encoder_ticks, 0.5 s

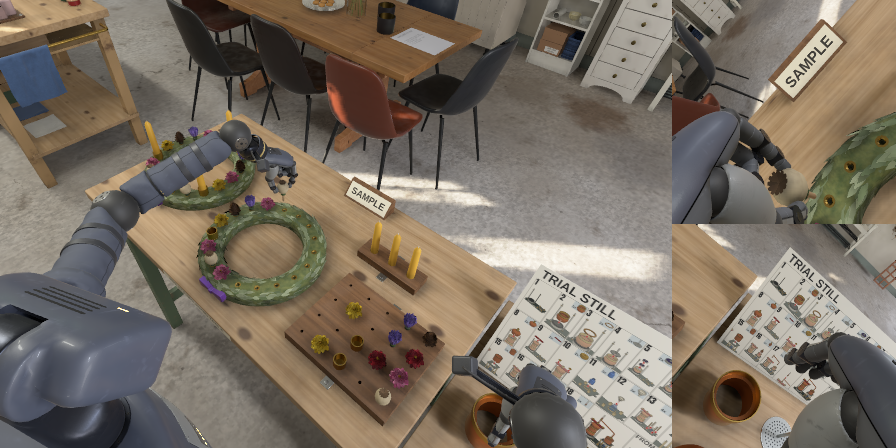R joints 91 82 -66 119 80 -83 37, 469 -363 216, 0 0 -100, 100 0 0, 96, tips 15 -12 123, 21 106 124, 4 106 125, -13 107 122, -28 104 102. L joints 69 50 -51 74 70 -70 1, 670 358 98, 0 0 -100, -96 28 0, 16, tips 15 -25 124, 15 -68 125, 6 -45 63, -10 -43 56, -22 -42 51. Torso joints 649. Base. Camera 104 -287 869, 53 42 -73, 65 -76 4
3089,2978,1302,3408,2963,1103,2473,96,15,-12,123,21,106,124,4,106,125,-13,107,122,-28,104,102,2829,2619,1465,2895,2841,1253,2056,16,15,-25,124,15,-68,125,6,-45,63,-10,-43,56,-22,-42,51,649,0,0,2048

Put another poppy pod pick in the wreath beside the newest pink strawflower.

3089,2977,1302,3407,2963,1103,2473,96,15,-12,123,21,106,124,4,106,125,-13,107,122,-28,104,102,2780,2626,1438,2896,2838,1326,2057,1,16,-33,122,16,-59,124,7,-45,63,-10,-43,56,-21,-41,51,649,0,0,2048
